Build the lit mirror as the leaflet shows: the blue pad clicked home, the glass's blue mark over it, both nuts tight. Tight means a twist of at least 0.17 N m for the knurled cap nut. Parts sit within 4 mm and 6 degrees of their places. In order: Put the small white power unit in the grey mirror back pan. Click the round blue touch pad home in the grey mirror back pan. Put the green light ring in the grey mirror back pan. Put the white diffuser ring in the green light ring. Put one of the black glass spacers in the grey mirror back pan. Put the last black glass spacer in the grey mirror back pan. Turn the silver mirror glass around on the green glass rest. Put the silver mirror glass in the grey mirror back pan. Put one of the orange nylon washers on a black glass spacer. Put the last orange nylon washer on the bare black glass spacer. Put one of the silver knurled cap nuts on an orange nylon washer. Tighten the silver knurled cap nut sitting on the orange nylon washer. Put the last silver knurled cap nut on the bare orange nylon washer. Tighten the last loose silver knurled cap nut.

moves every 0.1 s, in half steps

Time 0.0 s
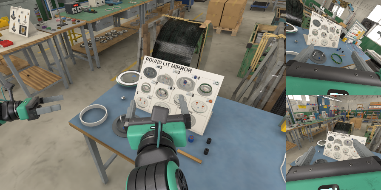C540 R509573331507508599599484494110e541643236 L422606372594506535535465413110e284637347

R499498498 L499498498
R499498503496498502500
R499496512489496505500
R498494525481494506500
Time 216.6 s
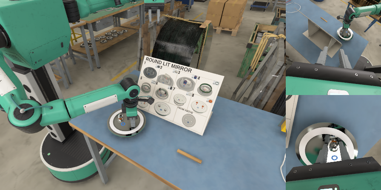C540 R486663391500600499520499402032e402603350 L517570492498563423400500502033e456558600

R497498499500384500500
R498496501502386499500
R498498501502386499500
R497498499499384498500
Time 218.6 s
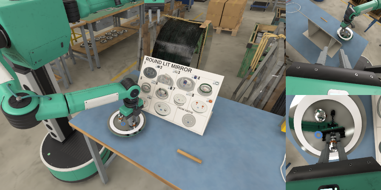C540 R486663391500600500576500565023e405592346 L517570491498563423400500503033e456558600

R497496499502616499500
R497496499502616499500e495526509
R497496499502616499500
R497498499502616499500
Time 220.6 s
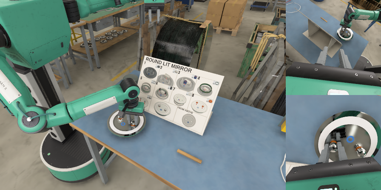C540 R486663391500600499405500530023e399618359 L517570492498563423400500503033e456558600

R496500500502524499509
R496500500500440500500
R497496499500394500500
R499496498500384500500
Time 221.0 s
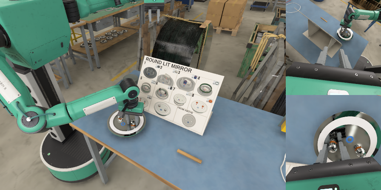C540 R486663391499600500400499510032e399616358 L517569491498563423400500503033e456558600

R500498500499384498500
R498498501499384498500e507476486
R497496499499384498500
R497498499500384500500
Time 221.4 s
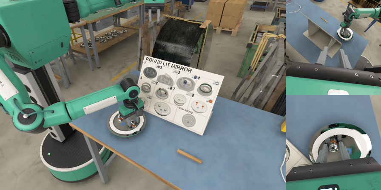C540 R486663391500600500426500433032e400610354 L517570492498563423400500503033e456558600

R497498499500386500500
R498498501500386500500
R498496501499384498500
R497496499499384498500
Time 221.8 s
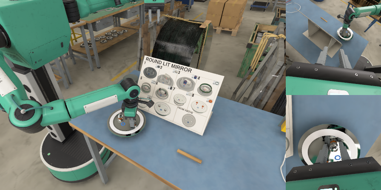C540 R486663391500600499500499400032e402604351 L517570492498563423400500502033e456558600

R497498499500386500500
R497498499500386500500
R498498501500384500500
R498496501502384499500e507484497
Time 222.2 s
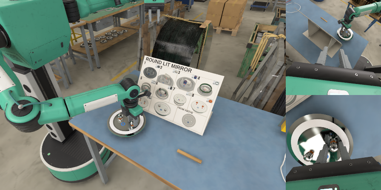C540 R486663391500600499573500432032e403599348 L517570492498563423400500502033e456558600

R497498499500384500500
R497498499499386498500
R497496499499386498500
R497498499500386500500
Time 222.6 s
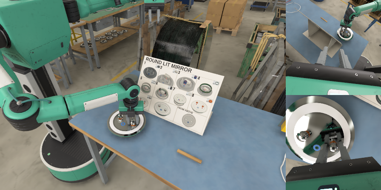C540 R486663391500600500600500508032e404595347 L517570492498563423400500502033e456558600

R497498499500384500500
R498498501500384500500
R497498499499384498500
R497498499499392498500
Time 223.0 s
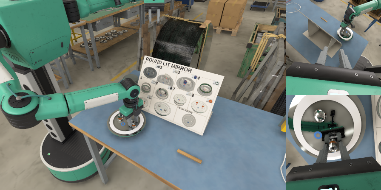C540 R486663391500600500561500579032e405591346 L517570492498563423400500502033e456558600

R497498499500432500500
R498498501500474500500
hold
R497498499500500500500
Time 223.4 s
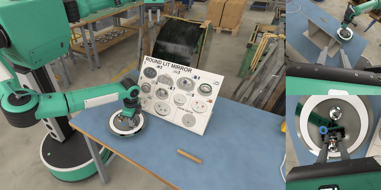C540 R486663391500600500534500594032e406590346 L517570492498563423400500503033e456558600

hold
R497498499500508500483
R497496499500546500500
R497496499500588500500
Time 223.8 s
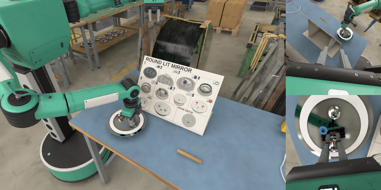C540 R486663391500600500546500589023e406590346 L517570491498563423400500503033e456558600

R498496501502610499500e497524508
R498496501502614499500
R498496501502616499500
R498496501502616499500
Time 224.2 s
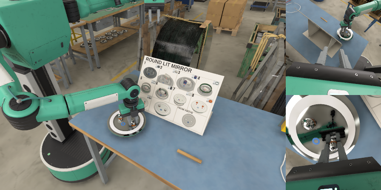C540 R486663391500600499596500529023e404594347 L517570491498563423400500503033e456558600

R497496499502616499500
R497496499502616499500
R496496500502616499500
R496498500502614499500
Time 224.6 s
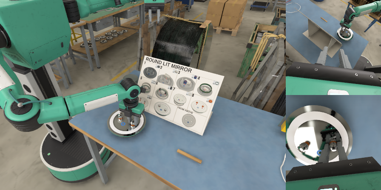C540 R486663391500600499590500457023e403598348 L517570492498563423400500502033e456558600

R496498500502614499500
R496498500502616499500e496530515
R496498500503616501500
R496498500503616501500
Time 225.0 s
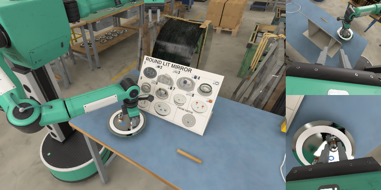C540 R486663391500600500520500402023e402603350 L517570492498563423400500502033e456558600

R496498500503616501500
R496498500501616502500
R496498500501614502500
R496498500503614501500
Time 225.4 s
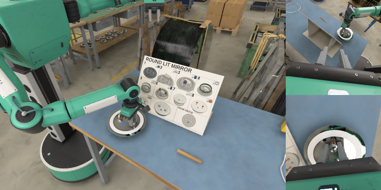C540 R486663391500600499450499414023e401608353 L517570492498563423400500502033e456558600

R496498500502616499500e495532524
R496498500502616499500
R496498500502616499500
R496498500503614501500
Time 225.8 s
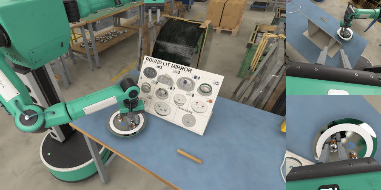C540 R486663391500600500401500489023e399614357 L517570492498563423400500503033e456558600

R496500500503614501500
R496500500501600502514
R496500500500524500509
R496498500500440500500
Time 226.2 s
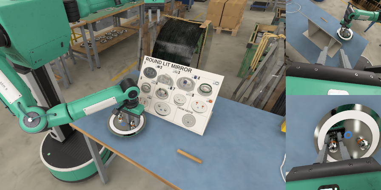C540 R486663391500600500411500545032e398618360 L517570492498563423400500503033e456558600

R497496499500394500500
R499498498500384500500
R498498501499384498500e509478485
R498498501499384498500
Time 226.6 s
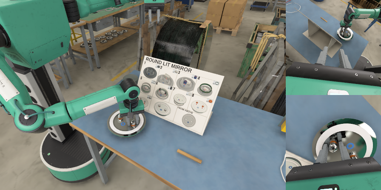C540 R486663391500600500405500468032e400613355 L517570491498563423400500503033e456558600

R497498499500384500500
R499496498500386500500
R498496501500386500500
R498498501499384498500
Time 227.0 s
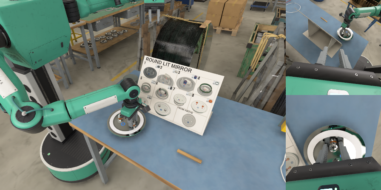C540 R486663391500600499459499409032e401607352 L517570492498563423400500502033e456558600

R497498499499384498500
R497498499502386499500
R497496499500386500500
R497496499500384500500
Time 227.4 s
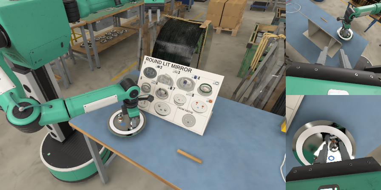C540 R486663391500600500540500408032e402601349 L517570492498563423400500503033e456558600

R498498501500384500500
R498498501500386500500
R497498499499386498500
R497496499499384498500e505486498
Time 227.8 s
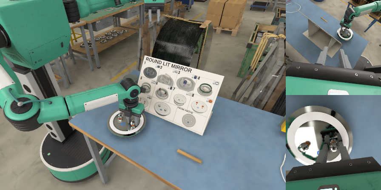C540 R486663391500600500594500467032e404596347 L517570492498563423400500502033e456558600

R497498499500384500500
R498498501500384500500
R497498499500386500500
R496498500500386500500
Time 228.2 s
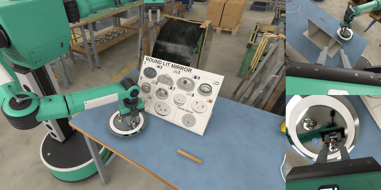C540 R486663391500600500588500548032e405593347 L517570492498563423400500502033e456558600

R497498499499384498500
R497498499499392498500
R497498499500430500500
hold
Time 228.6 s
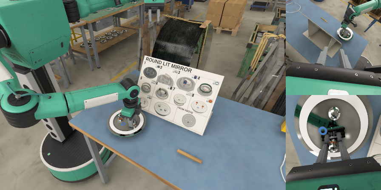C540 R486663391500600500536500593032e406590346 L517570492498563423400500502033e456558600

R498496501500496500500
R497498499
R497498499500508500494
R497498499500546500500
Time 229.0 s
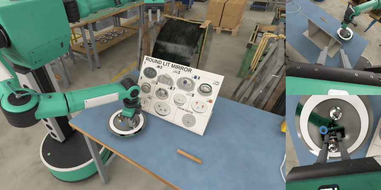C540 R486663391500600500536500593027e406590346 L517570492498563423400500502033e456558600

R497498499500588500494
R498498501502612499500
R498498501502616499494
R498498501502616499500e495526509
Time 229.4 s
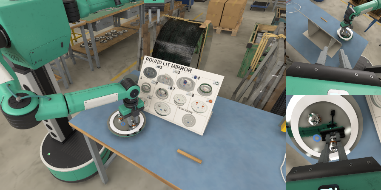C540 R486663391500600500588500547023e405592346 L517570491498563423400500503033e456558600

R498498501502616499500
R497498499503616501500
R497498499503616501500
R497498499502616499500
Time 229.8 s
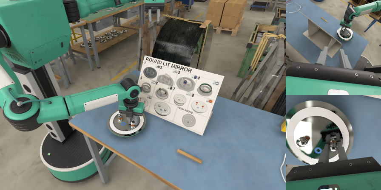C540 R486663391500600500594500467023e404597348 L517570492498563423400500502033e456558600

R497498499500610500500
R497498499500500500500
hold
hold
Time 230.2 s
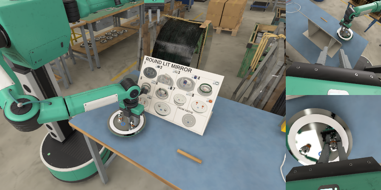C540 R486663391500600500585500448023e403598348 L517569492498563423400500502033e456558600

hold
hold
R497498499500506500500
R497498499500546500500
R497498499500590500500
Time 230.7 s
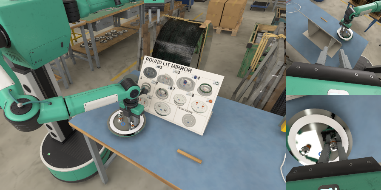C540 R486663391500600500579500438023e403598348 L517570492498563423400500502033e456558600

R497498499500612500500
R497498499500616500500
R497498499500616500500e497530517
R497500499500614500500
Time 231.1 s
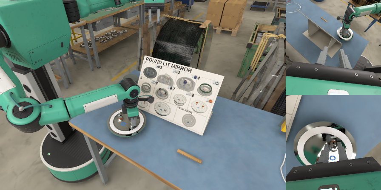C540 R486663391500600499510499400024e402603350 L517570492498563423400500502033e456558600

R497500499502594499500
R496500500502570499500
R497500499500546500500
R497500499500530500500
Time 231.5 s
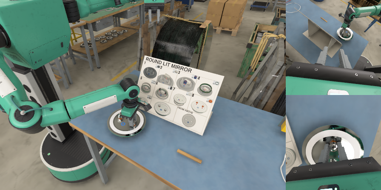C540 R486663391500600499458500409023e401606351 L517569492498563423400500503033e456558600

hold
R497500499500506500500
hold
hold
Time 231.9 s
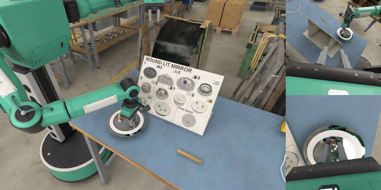C540 R486663391500600499452499412023e401607352 L517569492498563423400500502033e456558600

R497500499500500500515
R497500499500500500510
R497498499
hold
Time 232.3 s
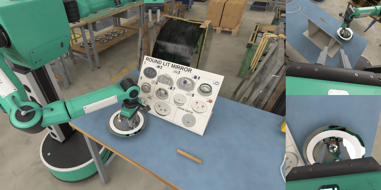C540 R486663391500600499452499412033e401607352 L517570491498563423400500503033e456558600

R497492499
R497472499
R493446494499498498500
R484426479495492489500
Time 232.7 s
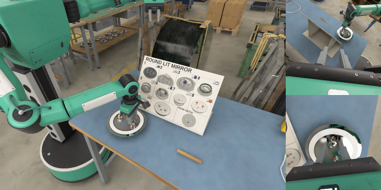C540 R485656390501600499453499412033e401605350 L517570492498563423400500503033e456558600

R473420460491486480500
R465430448488480473500
R464446444487478471500
R466460443489476470500
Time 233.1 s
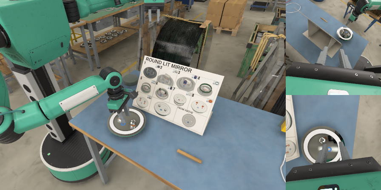C540 R480644381519598492464499407033e390600337 L517569491498563423400500503033e456558600

R466466443490476469500
R464470444490478469500
R462474445492478468500
R463476447494478468500
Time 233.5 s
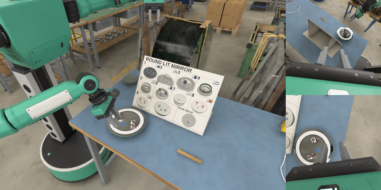C540 R473638370541591491480499402033e371597326 L517570492498563423400500503033e456558600

R463476447494478468500
R463476447496478467500
R463478447498476466500
R464476448499476468500
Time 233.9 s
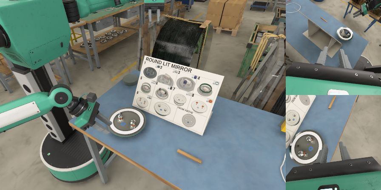C540 R465633357565576499499499400033e348594318 L517569491498563423400500503033e456558600

R463478453499478470500
R469480461501482473500
R477486473502488479500
R489490485501494488500
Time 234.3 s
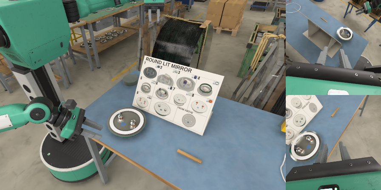C540 R459629350576564507510499401033e330588316 L517569491498563423400500502033e456558600

R496496495
hold
hold
hold
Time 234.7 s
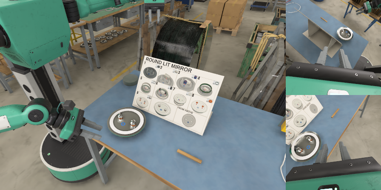C540 R459629350577564508510499401033e329588316 L517570491498563423400500503033e456558600

hold
hold
hold
hold
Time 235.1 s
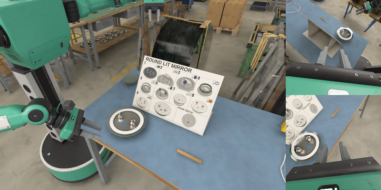C540 R459629350577564507510499401033e329588316 L517569491498563423400500503033e456558600

hold
hold
hold
hold
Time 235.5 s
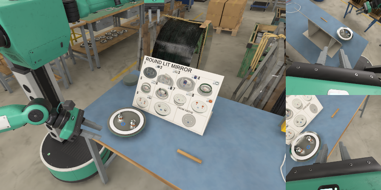C540 R459629350577564507510499401033e329588316 L517569491498563423400500503033e456558600

done
